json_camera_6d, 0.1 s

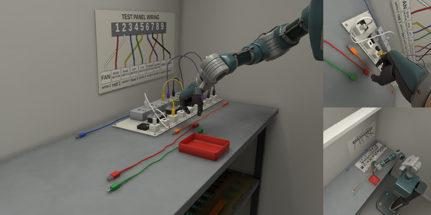R 118 17 1152, 23 77 60, -84 -15 51, 16, tips 15 25 124, 15 69 125, 6 43 74, -10 40 66, -21 39 59. Base. Camera 399, 1 -96 -28
{"arm": {"position": [0.118, 0.017, 1.152], "rotation": [-0.486, 0.622, -0.614, -0.844, -0.152, 0.514], "gripper": 0.016, "thumb": [0.015, 0.025, 0.124], "index": [0.015, 0.069, 0.125], "middle": [0.006, 0.043, 0.074], "ring": [-0.010, 0.040, 0.066], "little": [-0.021, 0.039, 0.059]}, "base": [0.000, 0.000, 0.000]}

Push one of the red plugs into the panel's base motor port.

{"arm": {"position": [0.119, 0.020, 1.152], "rotation": [-0.479, 0.645, -0.596, -0.844, -0.151, 0.515], "gripper": 0.016, "thumb": [0.015, 0.025, 0.124], "index": [0.015, 0.069, 0.125], "middle": [0.006, 0.044, 0.074], "ring": [-0.010, 0.041, 0.065], "little": [-0.021, 0.039, 0.060]}, "base": [0.000, 0.000, 0.000]}
